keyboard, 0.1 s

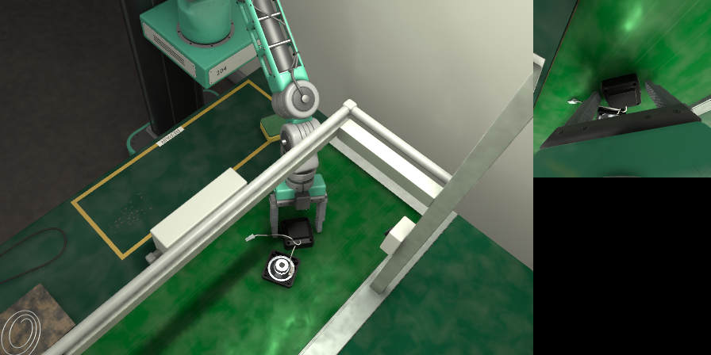R 128 992 476, 5 94 -34, 99 0 16, 97. Camera 1767, 5 85 53, 100 -6 0

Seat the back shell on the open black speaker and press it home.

> s2
